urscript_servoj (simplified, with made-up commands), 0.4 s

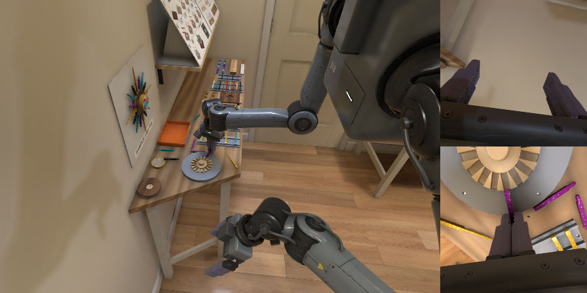R joints 2 -4 4 86 60 -85 48, 398 -308 38, 0 0 -100, 92 -38 0, 6. L joints -18 46 -44 130 31 -63 31, 330 210 156, 56 0 -83, 0 100 0, 94. Torso joints 670. Base. Camera 305 520 794, 5 -74 -67, -100 -9 3
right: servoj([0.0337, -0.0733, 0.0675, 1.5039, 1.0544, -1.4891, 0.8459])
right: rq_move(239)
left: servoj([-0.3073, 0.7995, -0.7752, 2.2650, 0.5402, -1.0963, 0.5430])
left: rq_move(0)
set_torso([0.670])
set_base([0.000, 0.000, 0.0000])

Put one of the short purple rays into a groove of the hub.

right: servoj([0.0442, -0.0906, 0.0652, 1.4832, 1.0508, -1.4680, 0.8539])
right: rq_move(255)
